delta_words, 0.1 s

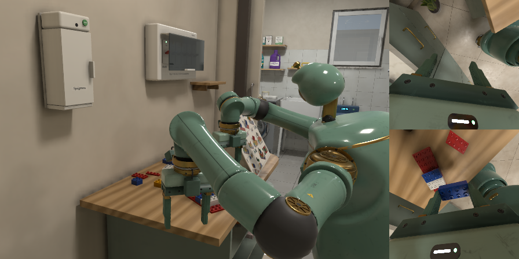R 123 325 989, 1 100 0, 89 -1 45, 62. L -11 344 640, -1 100 -1, 95 1 30, 77. Base. Camera 1276, 0 20 98, 100 -2 0

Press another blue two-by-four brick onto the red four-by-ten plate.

R left 22 down 29 near 37 ccw 3 tipleft 1 close 10 L right 0 tipaway 0 B500500500
